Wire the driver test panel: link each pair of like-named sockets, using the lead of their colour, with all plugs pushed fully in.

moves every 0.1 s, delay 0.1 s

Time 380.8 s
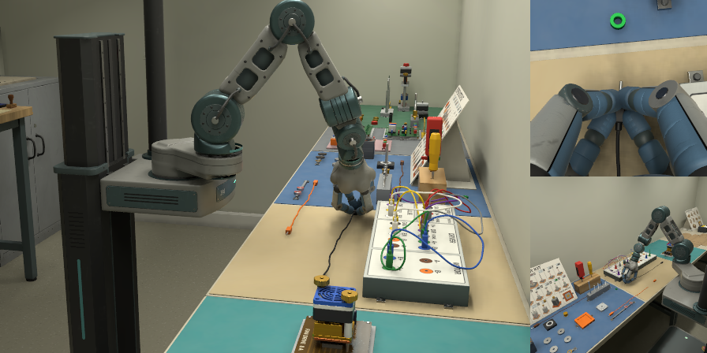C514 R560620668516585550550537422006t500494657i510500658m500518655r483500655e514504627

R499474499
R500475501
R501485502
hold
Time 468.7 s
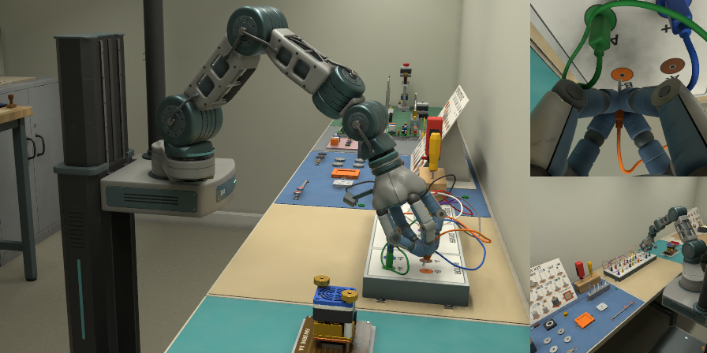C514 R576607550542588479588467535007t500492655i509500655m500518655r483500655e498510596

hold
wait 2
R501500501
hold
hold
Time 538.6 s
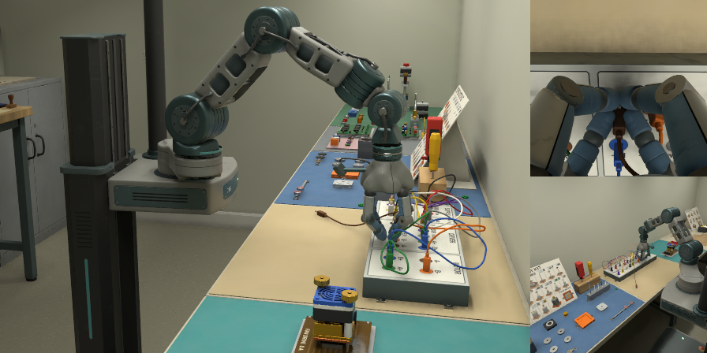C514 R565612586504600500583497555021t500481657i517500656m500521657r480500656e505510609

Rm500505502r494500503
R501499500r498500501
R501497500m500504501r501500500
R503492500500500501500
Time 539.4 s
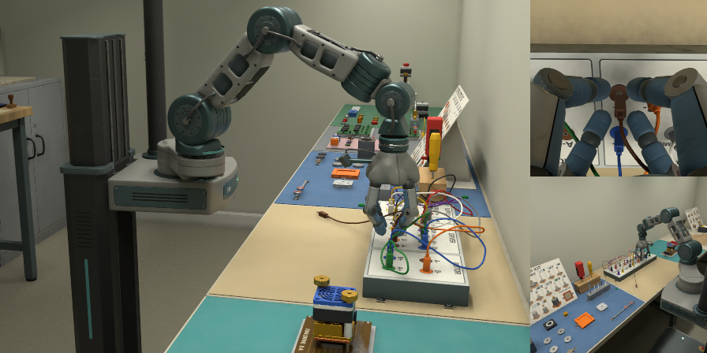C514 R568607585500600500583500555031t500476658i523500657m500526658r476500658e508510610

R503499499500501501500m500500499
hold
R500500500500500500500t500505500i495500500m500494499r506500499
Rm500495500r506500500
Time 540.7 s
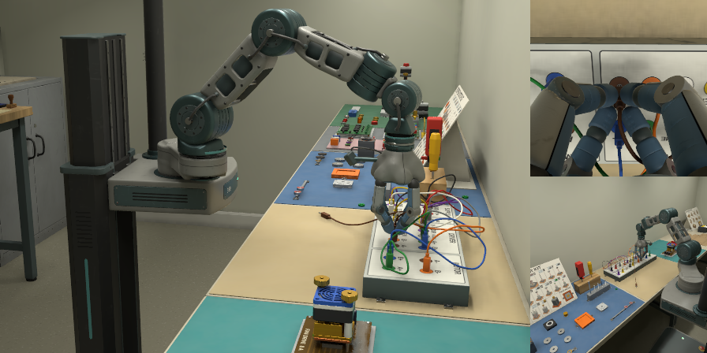C514 R569607585500600500584500555007t500489656i513500657m500515657r487500657e509511610

Rt500502500i494500498m500495498r506500498
Rt500503499i493500497m500493497r507500497
Rt500504498i492500496m500492496r509500496
Ri490500495m500491496r510500495
R500502500t500506497i489500494m500489494r511500494
Ri488500493r512500493
Rt500507496i487500492m500487493r513500492
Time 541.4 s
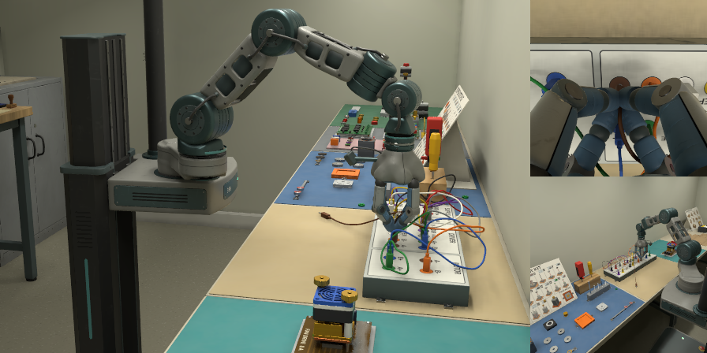C514 R569607585500600500584500555002t500491656i511500656m500512656r490500656e509511610

R500503501t500508496i486500492m500486492r514500492
R500505501t500508495i485500491m500485491r515500491e499504498
R499507501t500509495i484500491m500484491r516500491
R499510500t500510494i483500489m500483490r517500489
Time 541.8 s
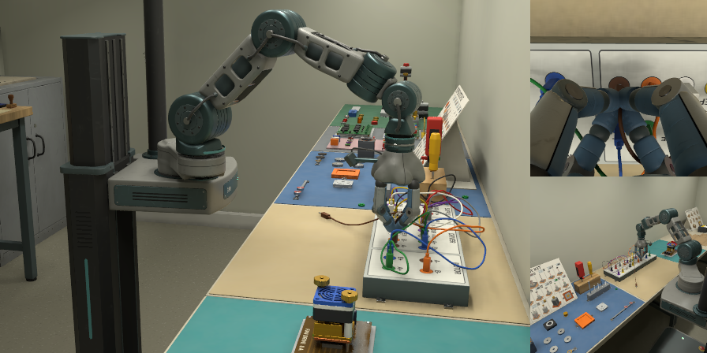C514 R569607585500600500584500555002t500491655i511500656m500512656r490500656e509512609

R500512501i482500489m500482489r518500489
R499513501t500511494i481500488m500481489r519500488
R500512500t500512493i480500487m500480487r520500487
R500512501i479500487m500479487r521500487
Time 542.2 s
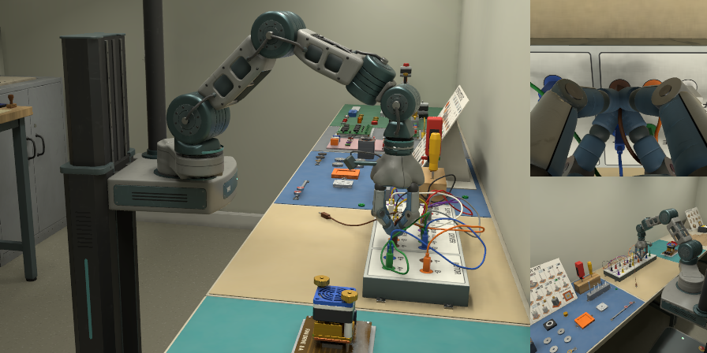C514 R569609585501600499584500555001t500491655i510500656m500512656r491500655e509512609

R500512501t500513492i478500486m500478486r522500486
Rt500514492i477500485m500477486r523500485
Rt500514491i476500484m500476484r524500484
R500511501
R500508501t500506496i486500491m500486491r514500491
R500505501t500492500i503500498m500502498r496500498
R500503501t500484503i514500502m500513502r485500502
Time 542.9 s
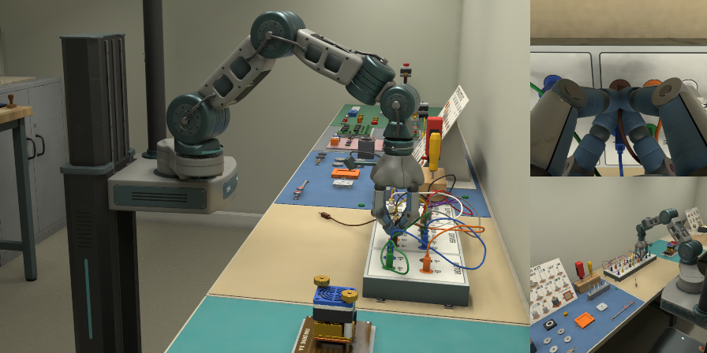C514 R569609585500600500584500555002t500491655i511500656m500512655r491500655e509512609

R500500501t500483503i516500503m500515503r483500503
R500497500i517500503m500516503r483500503
R500492500t500496500i507500501m500508501r492500501
R500486500i501500500m500504501r498500500
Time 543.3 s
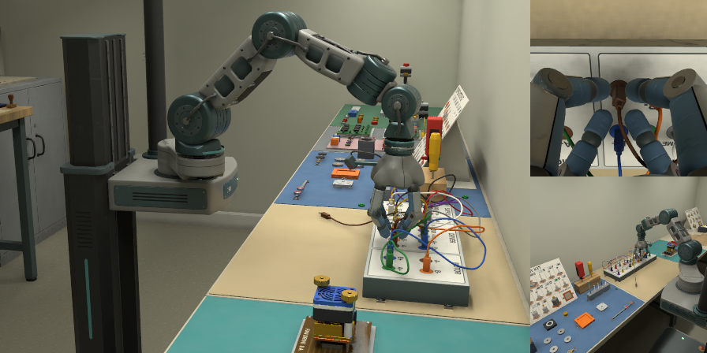C514 R569608585500600500584500555033t500474658i526500658m500526657r474500657e509512609

R500479501r501500500
R499471504501501500500r502500500
R497467510502503501500m500499500
R491473524504508503500m500498499
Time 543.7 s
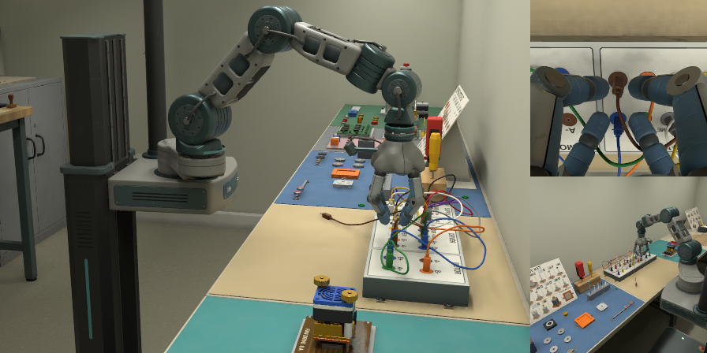C514 R569598586500600501584500554035t500475657i526500658m500528658r474500657e505507611

R487484537507512505500
R484493544508514506500
R483498546508514507500m500499500
R482499547508514508500
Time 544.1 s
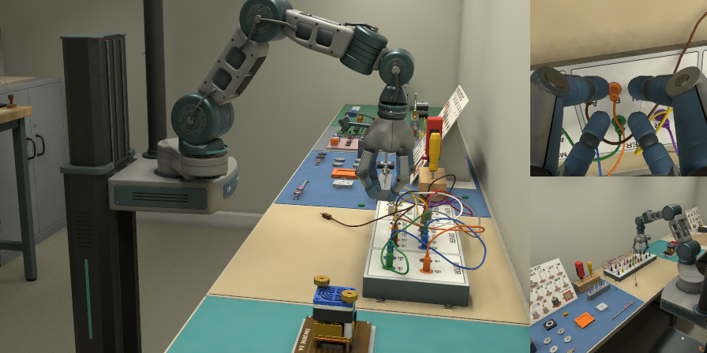C514 R563592602494599510592502538033t500475657i526500658m500526657r475500657e502502616

R482499547508514508500
R483500547508514508500
R483501547507514508500
R483503548507514509500e501497507
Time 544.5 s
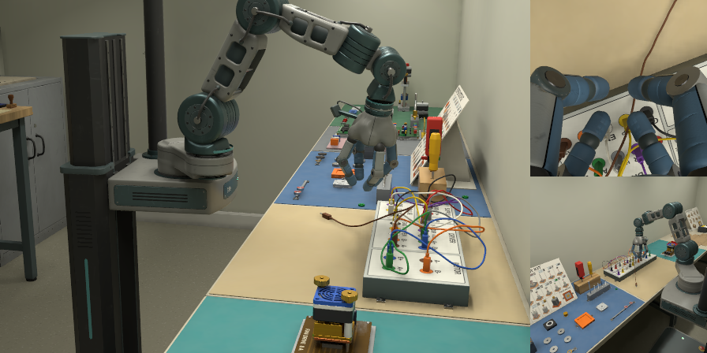C514 R555591622487597522598509519032t500475657i526500658m500526657r475500657e500499621

R483506547507514509500
R483511546507513509500
R484516546507512510500
R485521544506512510500
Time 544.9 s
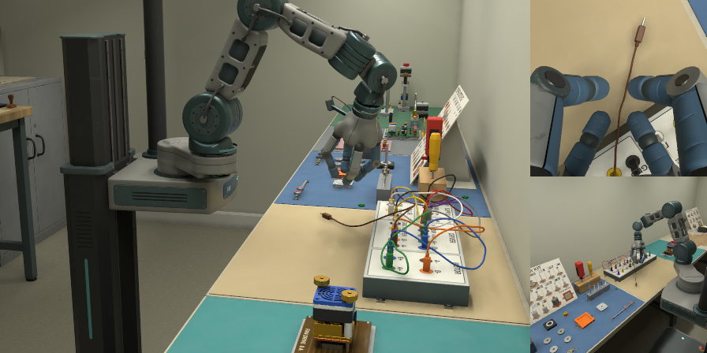C514 R548594643480592533598521501032t500475657i526500658m500526657r475500657e502499624

R486525540505512509500
R488528534505510508500
R490528527504508507500
R494525516503506505500
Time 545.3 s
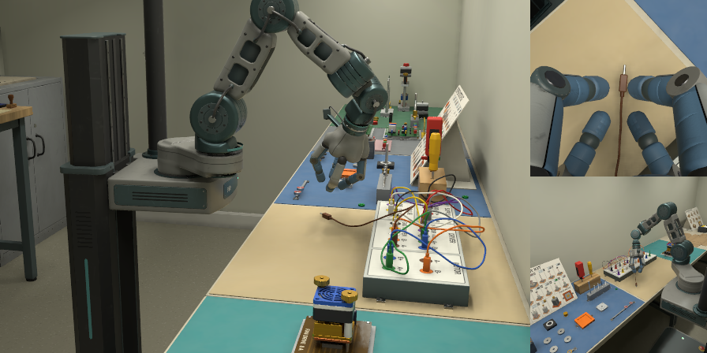C514 R542605659474586543593534488032t500474657i526500658m500526657r475500657e510501627

R497519507
R499510502500501501500
R500503500
hold
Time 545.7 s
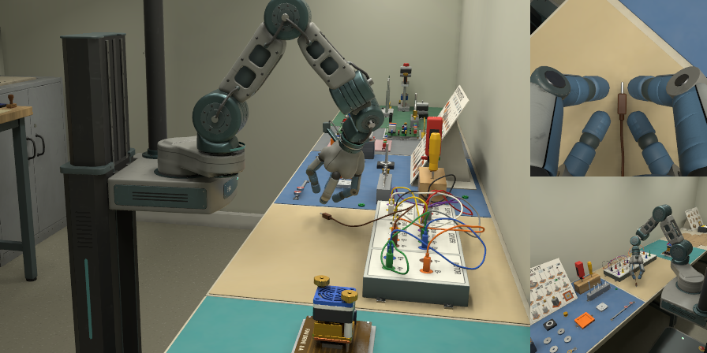C514 R541611662472585545591538485032t500474657i526500658m500526657r475500657e514504628

hold
R500518503501501499500
R500535506
R500532505500501500500
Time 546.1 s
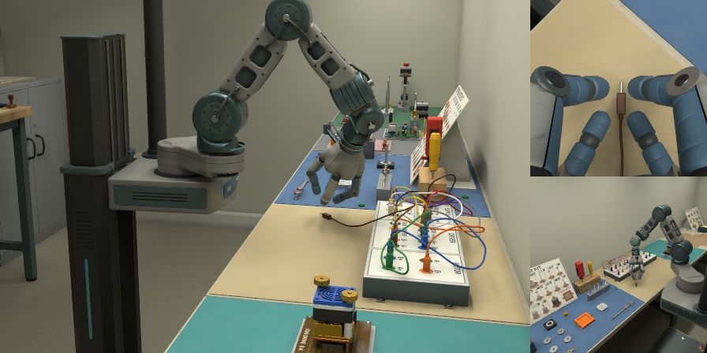C514 R541617663473584546591538484032t500474657i526500658m500526657r475500657e519507627

R500518501t500504500i495500500m500495500r504500500
R500509500
R500507500t500504500i495500500m500497501r503500501
Rt500504500i495500500m500503501r497500501
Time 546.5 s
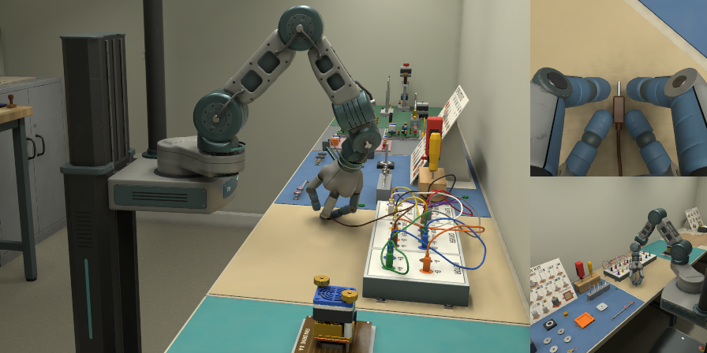C514 R541623663474585546591537483023t500478657i522500658m500519656r480500656e522509628

R499504501500500500500t500504501i495500500
Rt500504501i495500500
Rt500505500i495500500
Rt500506499i495500500r495500502
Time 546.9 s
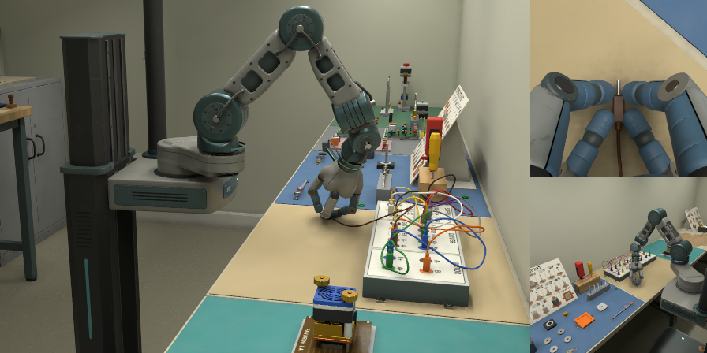C514 R541624664474585546591537483018t500482658i517500658m500519655r481500655e522509628

R499503500t500506499i495500500
Rt500505500i495500500m500505502
R499502500t500504500i495500499
Rt500505500i494500499
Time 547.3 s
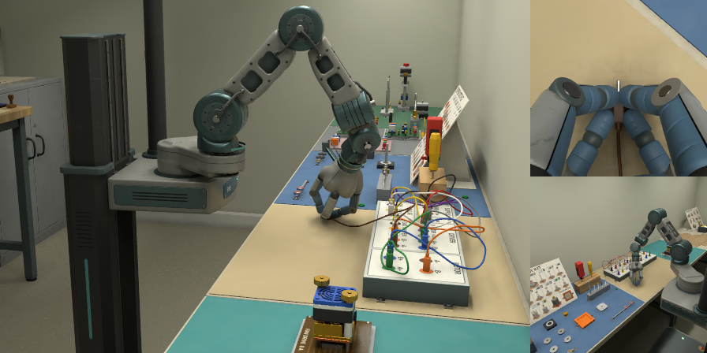C514 R541624664474585546591537483012t500488658i512500658m500519655r481500655e521509628

Rt500506499i494500499
Rt500505497i492500496m500498500r501500500
Rt500511492i481500488m500487494r512500494
Rt500512492r513500494
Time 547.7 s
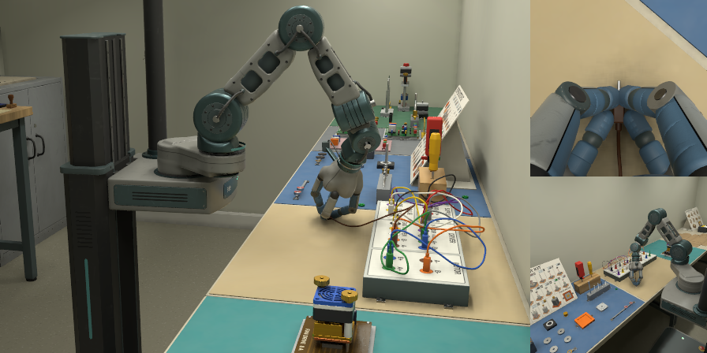C514 R541624663474585546591537483010t500490657i510500658m500519655r481500655e521509628

Rt500513493i480500488m500485493r514500494
Rt500513493i479500487m500485493r515500493
R500501501499500500500i478500486m500484492r516500492
R499497501495500497500t500514492i477500485m500483491r517500491
R498492502490500494500t500515491i476500484m500482490
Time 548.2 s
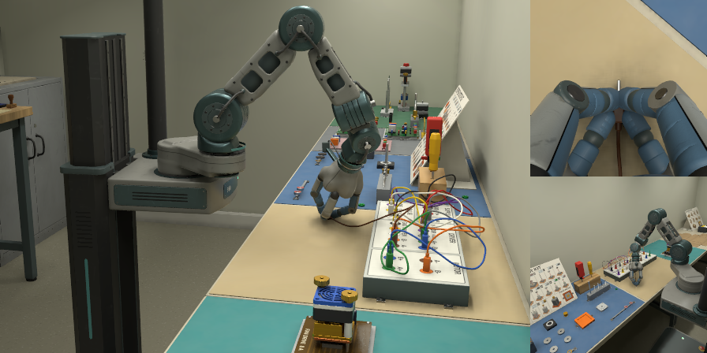C514 R541623664475586544592535482008t500491657i509500657m500518655r482500655e520508629

R498484503486500492500i475500484m500481490r519500490
R499477501484500491500t500514492i477500485m500483491r517500491
R501474494484500491500t500516490i475500483m500480489r519500489
R502477487485500492500t500517489i472500481m500478487r522500487
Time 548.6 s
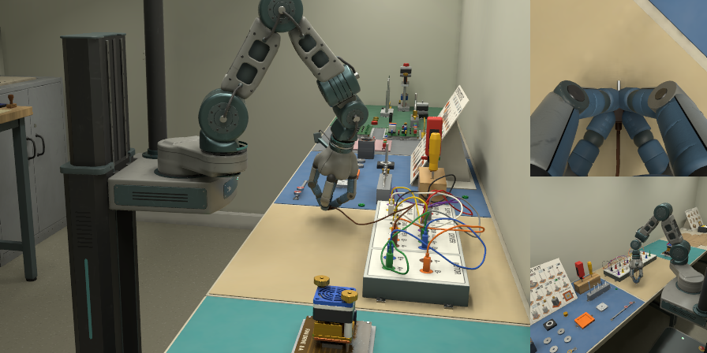C514 R541615662487596524595518476007t500492657i509500657m500518655r482500655e505497637

R501486490490500495500t500518489i471500480m500477486r523500487
hold
Rt500516491i474500483m500480489r520500489
R501500500t500513493i479500487m500485492r515500492
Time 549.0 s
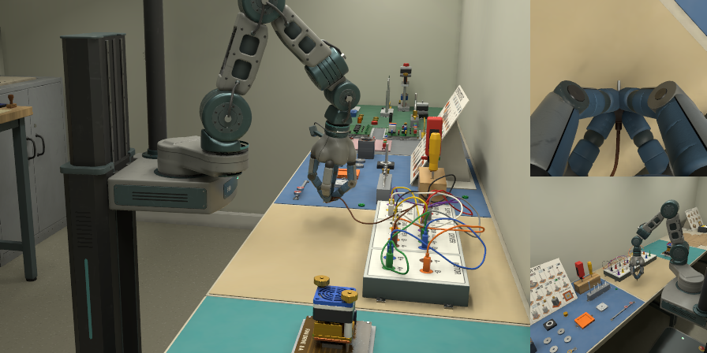C514 R541612660492598515596512475007t500492656i509500657m500517655r483500655e499495638

R501498499
R502492492500499499500
R503483482500498498500
R504473472500494496500
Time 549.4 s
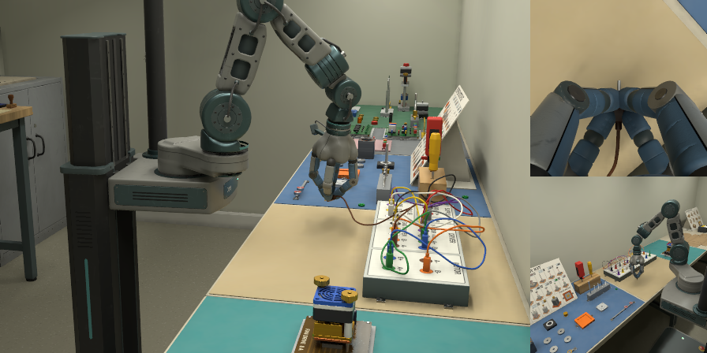C514 R542608656493599515597511476007t500492657i509500657m500518655r482500655e496494636

R505466466499491494500
R505463463499489493500t500515491i476500484m500482490r518500490
R505463462499488492500t500517490i473500482m500479488r521500488
R505464461498487492500t500518488i471500479m500476486r523500486
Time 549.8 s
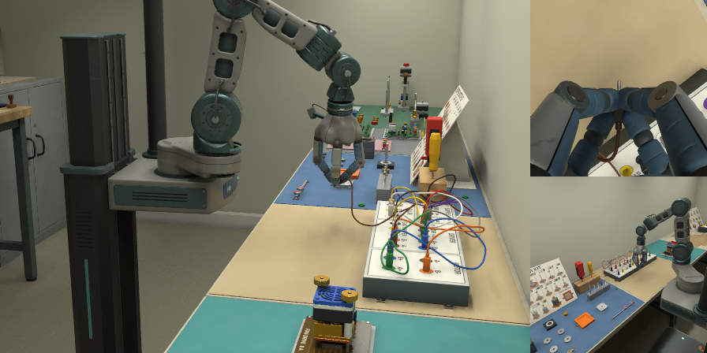C514 R545593641501599514600500491007t500492657i509500657m500518655r483500655e482492630

R506465461497487492500e475500489
R508468460497488491500
R510471458496488490500m500477486
R512477456495488490500
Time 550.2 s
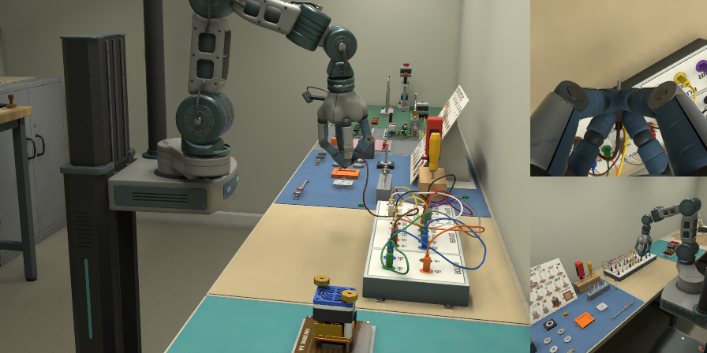C514 R548578623513599511598486511006t500492656i509500657m500517655r483500655e473492626

R515482454494488491500
R517486452493489491500
R518488452493489492500
R518490452493488492500
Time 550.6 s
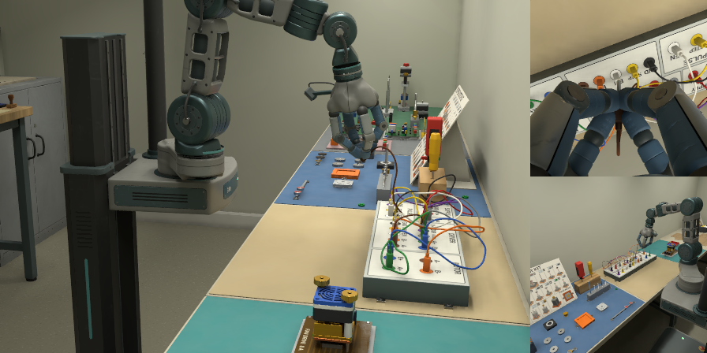C514 R555571602524597505592476529006t500492656i509500657m500517655r483500655e474493622

R519492452493488493500
R520495452493489493500
R522499453493489494500
R523510456495489494500
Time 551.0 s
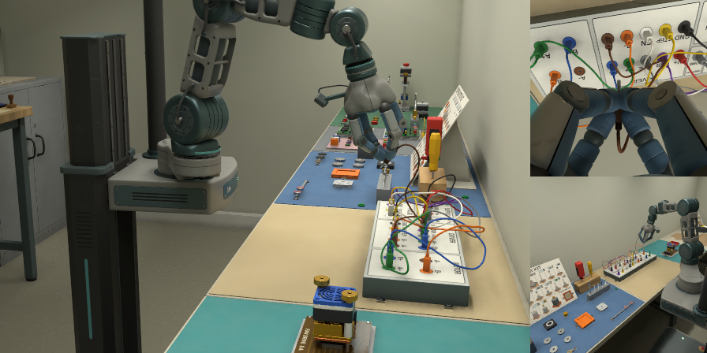C514 R564569581532595501583471548006t500492656i509500657m500517655r483500655e481496614

R523522461497488494500
R522534469498488494500
R520542477497488493500
R517547484495489493500
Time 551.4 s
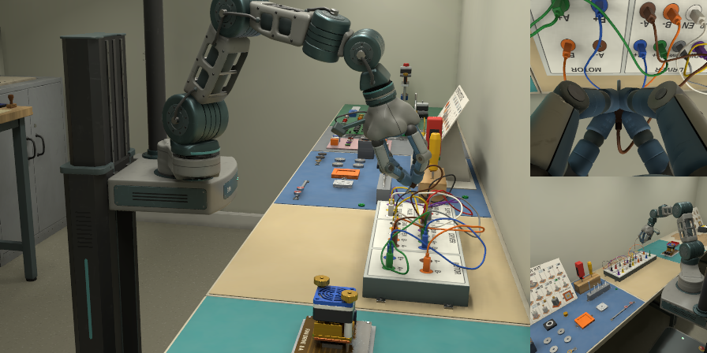C514 R574582567540592504570467563006t500492656i509500657m500517655r483500655e491503602

R513549488494490493500
R509548493495492494500
R506543496496495496500e507517488
R503534499
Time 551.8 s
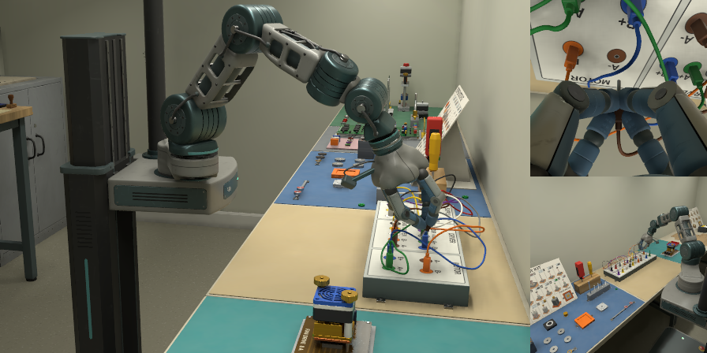C514 R578602563546589503559466573006t500492656i509500657m500517655r483500655e496511595

R501524501
R501514502500500499500t500516490i474500482m500480488r520500488
Rt500512493i479500487m500485492r515500492
hold
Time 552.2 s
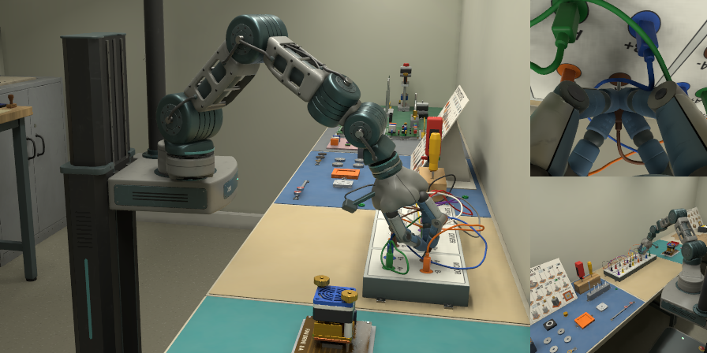C514 R579609563547588503558466574007t500492656i509500657m500517655r482500655e497514594

hold
hold
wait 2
R500503501500500497500
R500505502500500494500
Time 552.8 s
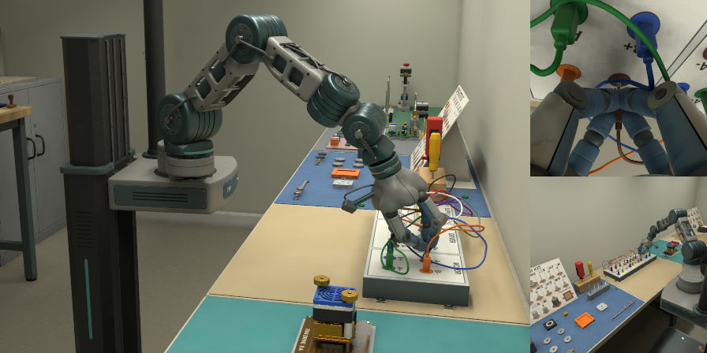C514 R579609563549587503558465574007t500492656i509500657m500518655r482500655e497514594

R500504501500500495500
R502503500t500514492i477500485m500483491r517500491
R503503500t500515491i475500483m500480489r519500489
R503503500t500514492i477500485m500483490r517500490
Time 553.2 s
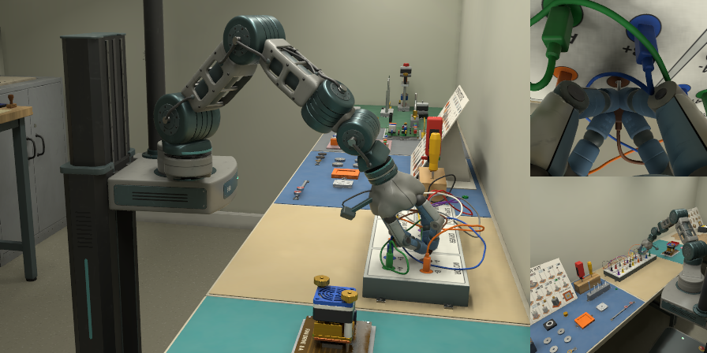C514 R580610563552585503556463574007t500492656i509500657m500518655r482500655e496514593

R502503501500501502500t500515491i475500483m500480489r519500489
R501503501499501504500t500517490i472500481m500478487r522500487
R497502500499500508500t500518489i471500480m500477486r523500486
R494502500500500511500
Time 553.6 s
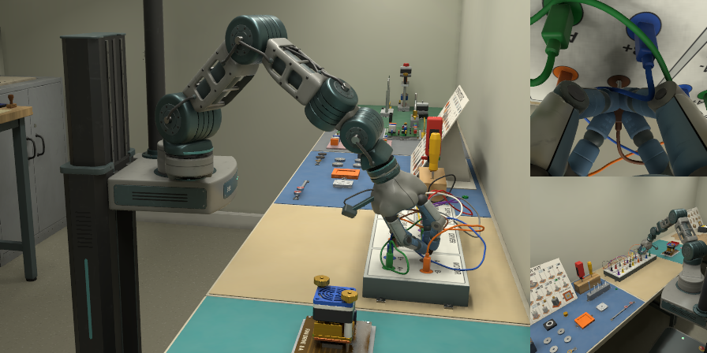C514 R579610564548588502559467574006t500492656i509500657m500517655r483500655e498514594

R493503499500500513500i471500479
R493504500500500513500m500477486
R496503499500500509500
hold
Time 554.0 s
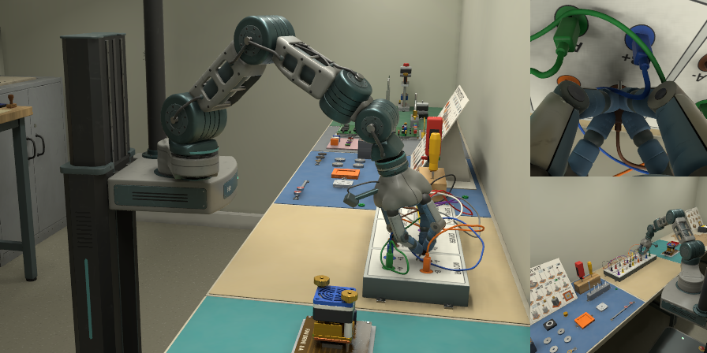C514 R577610563534594502563476574006t500492656i509500657m500517655r483500655e502514596

hold
hold
R500502501
hold
hold
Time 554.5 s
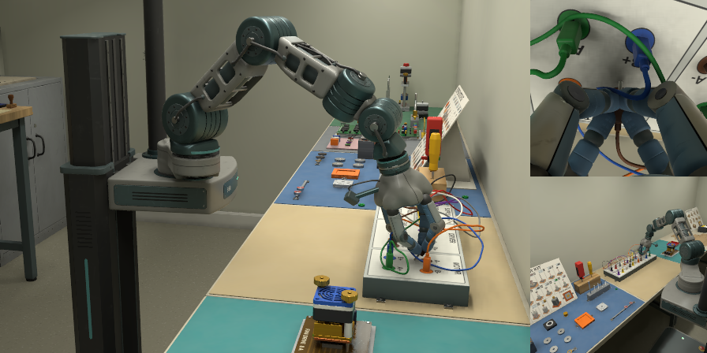C514 R577610563533595502563477574006t500492656i509500657m500517655r483500655e502514596

R500502500
hold
hold
hold
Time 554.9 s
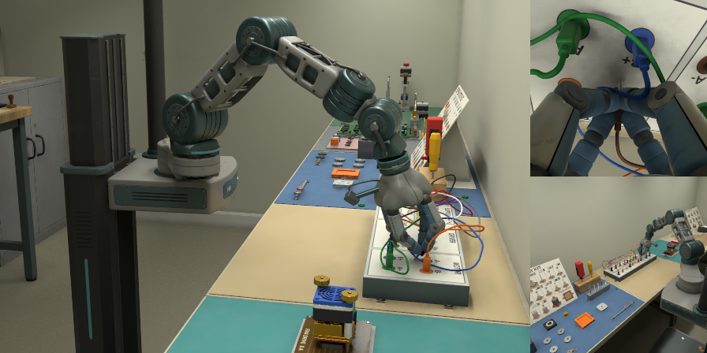C514 R577610563533595502563477574006t500492656i509500657m500517655r483500655e502514596

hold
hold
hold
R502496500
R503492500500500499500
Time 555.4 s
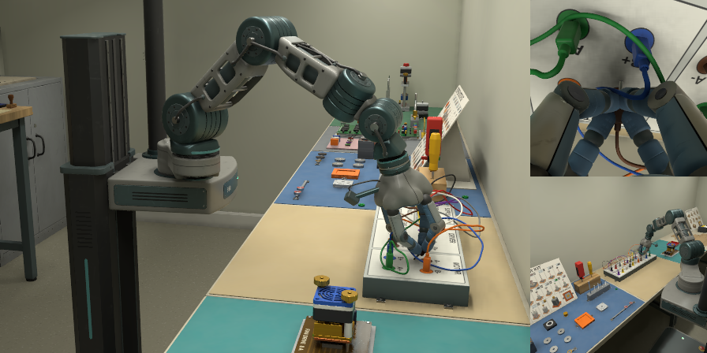C514 R577610563532595502563477574006t500492656i509500657m500517655r483500655e503514596

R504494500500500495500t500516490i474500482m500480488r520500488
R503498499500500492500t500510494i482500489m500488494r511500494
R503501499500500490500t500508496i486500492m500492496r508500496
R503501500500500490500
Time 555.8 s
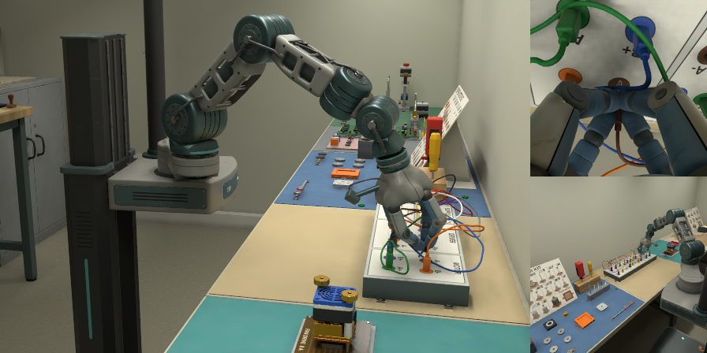C514 R579608563540592502561472574007t500492656i509500657m500518655r482500655e500513595

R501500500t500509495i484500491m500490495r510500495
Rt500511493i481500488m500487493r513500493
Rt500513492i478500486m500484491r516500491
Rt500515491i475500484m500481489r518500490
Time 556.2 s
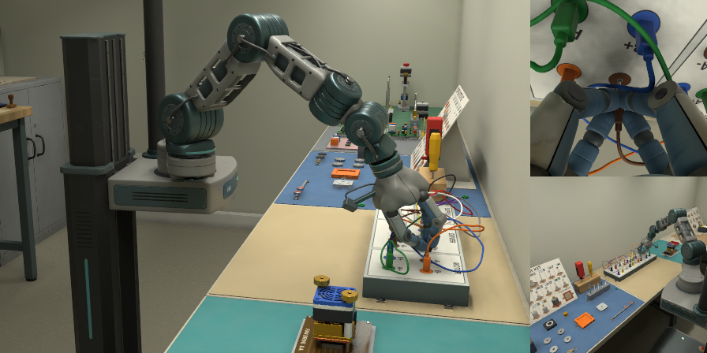C514 R579608563546589502559468574007t500492656i510500658m500518655r482500655e498513595

Rt500516490i473500482m500479488r521500488
Rt500518489i470500479m500476486r523500486
Ri471500479m500477486
Rm500477486
R500502500501500496500t500513493i478500486m500484492r516500492
R497505500501499488500t500512493m500485492r515500492
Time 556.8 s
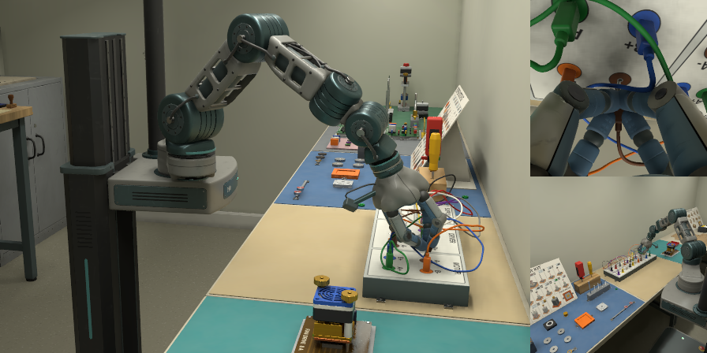C514 R579608563547588502559467574006t500492656i509500657m500517655r483500655e498513594

R496505500501499485500t500513492i477500485m500484491r516500491
R498504500501500489500t500515491i474500483m500480489r519500489
R502503501501500494500t500517490i472500481m500478487r522500487
R504503501t500516490i473500481m500479487r521500488
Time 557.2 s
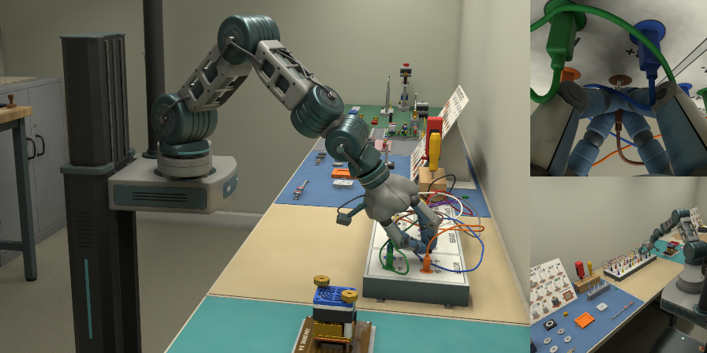C514 R579610563561579503552457574006t500492656i509500657m500517655r482500655e493514591

R502502500t500511494i481500488m500487493r513500493
Ri480500488m500486493r514500493
Rt500513492i477500485m500483491r517500491
Rt500515491i474500483m500480489r519500489
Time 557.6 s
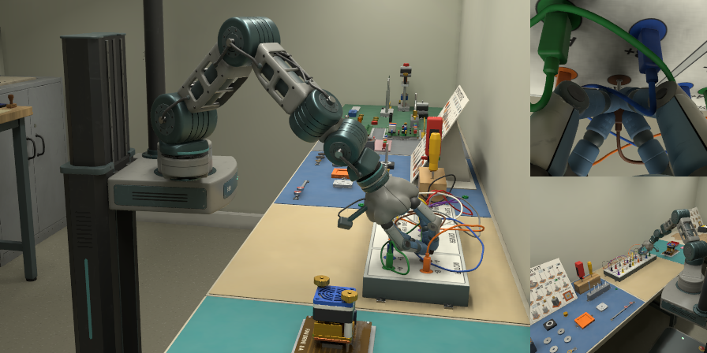C514 R580610563562579504551456574007t500492656i510500658m500518655r482500655e494515591

Rt500517489i472500480m500478486r522500487
R501502500500500501500t500518489i471500479m500477486r523500486
R500502500500500503500
R499501500500500507500
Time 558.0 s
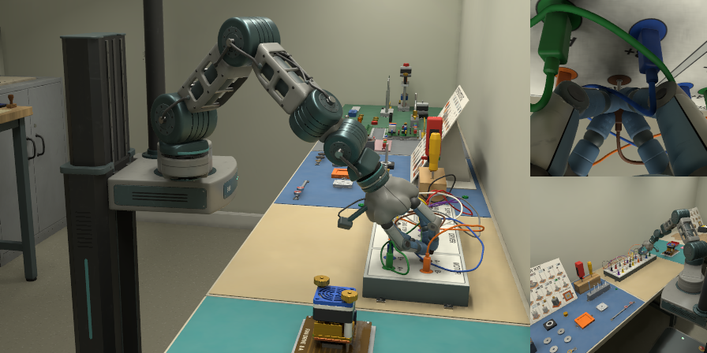C514 R580610563561579504552456574006t500492656i509500657m500517655r483500655e494515591

R497501500499500513500
R496499500499500518500t500516490i473500481m500479488r521500488
R495498500499500520500t500510495i481500489m500487494r512500494
R496499500499501517500t500507496i486500492m500492496r508500496
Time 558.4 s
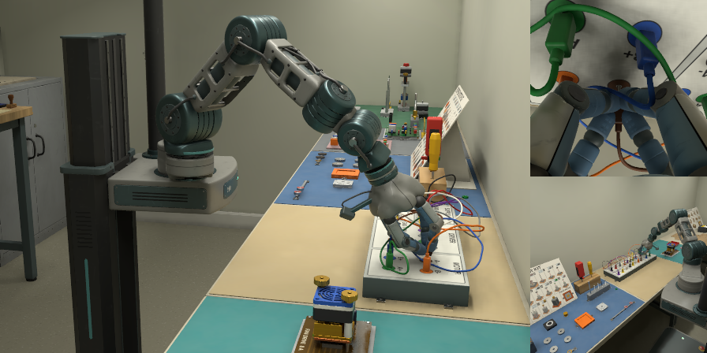C514 R578611563544590503559468574006t500492656i509500657m500517655r482500655e500514594

R498500500499501509500t500509495i483500490m500489495r511500495
Rt500512493i479500487m500486492r514500492
Rt500514492i476500485m500483490r517500491
Rt500516491i474500483m500480489r520500489
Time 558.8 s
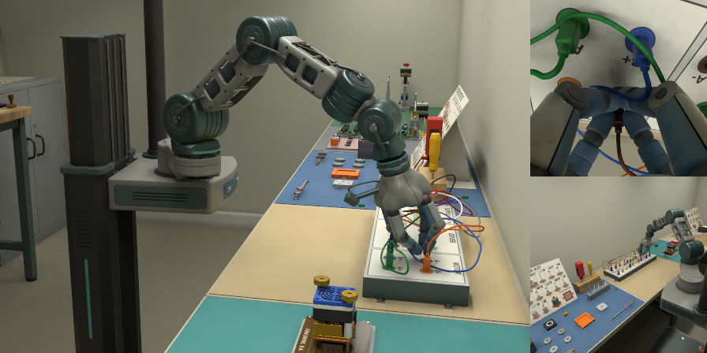C514 R577610563534594502563476574007t500492656i510500658m500518655r482500655e502514596

Rt500517489i471500480m500478487r522500487
R500500500t500518489i470500479m500477486r524500486
hold
Rt500516489i472500480m500479487r522500487
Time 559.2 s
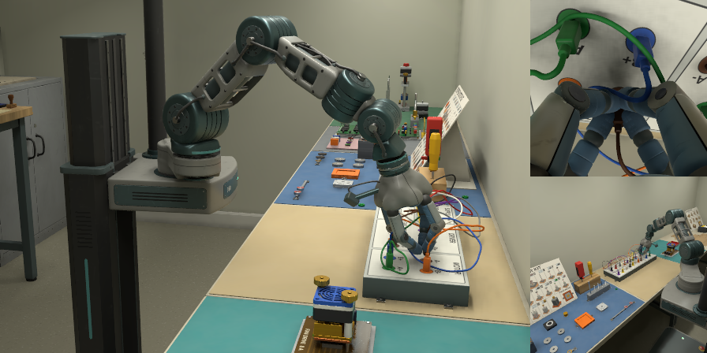C514 R577610563534594502563476574005t500493656i510500658m500517655r482500655e502514596

Rt500511494i480500487m500487493r513500493
Rt500507496i485500491m500492496r508500496
hold
hold
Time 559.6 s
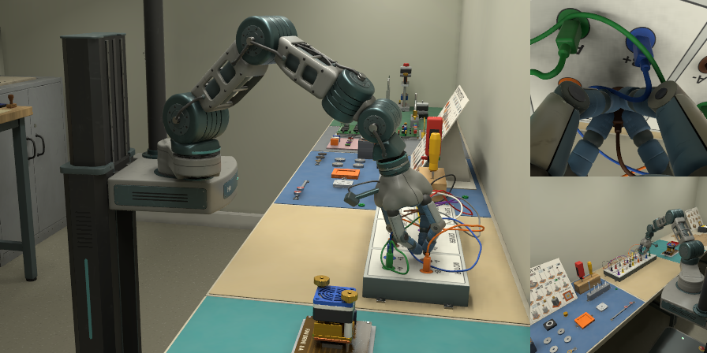C514 R577610563534594502563476574006t500492656i510500658m500517655r481500655e502514596

hold
R500501500
R500503500500500498500t500511494i480500488m500487494r514500493
R500504500500499497500t500513492i477500485m500483491r517500491
R501504500500499504500t500516490i472500481m500479488r522500488
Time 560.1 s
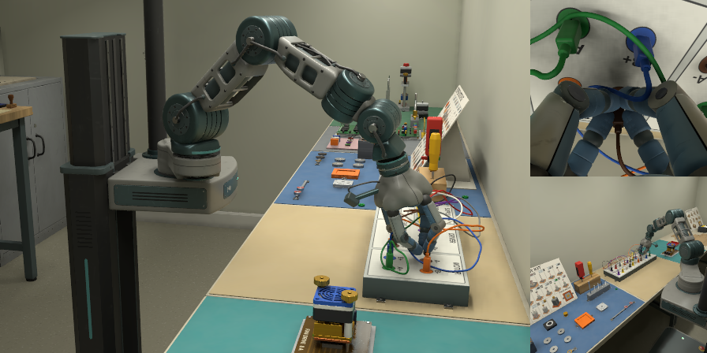C514 R577611563536593502562475574007t500492656i510500658m500517655r482500655e502514595

R502504500500500514500t500519488i469500478m500476485r525500485
R504505500499500520500t500521486i465500473m500472482r529500481
R503505500499500520500t500523484i462500470m500469479r532500478
R501503501499501513500t500525481i459500465m500466475r535500474
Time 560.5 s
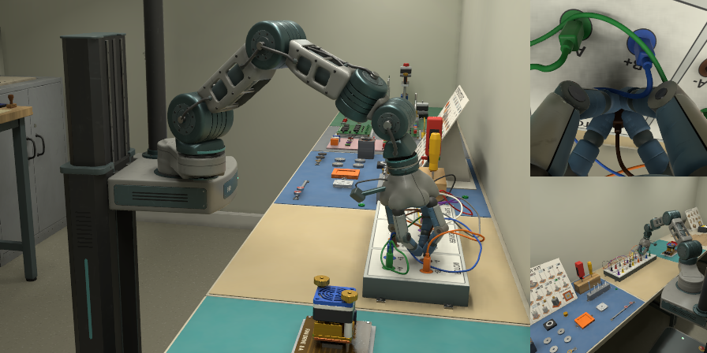C514 R578611563517599502565487575004t500493656i510500658m500516654r483500655e512519597

Rt500525482
Rr534500475
hold
hold
